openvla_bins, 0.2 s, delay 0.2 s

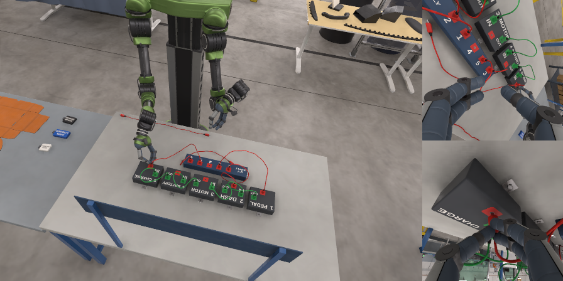R -330 112 1319, 27 93 25, 72 -37 58, 0, tips 0 -5 144, 12 5 146, -12 9 144. L 14 -75 1273, -42 85 32, -61 -1 -79, 23, tips 0 20 145, 12 -19 146, -12 -20 147. Base. Camera 1203, 8 -63 -78

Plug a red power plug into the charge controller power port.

126 129 128 128 128 128 0 128 128 128 128 128 128 128 128 128 128 128 128 128 128 128 46 128 128 128 128 128 128 128 128 128 128 128 128
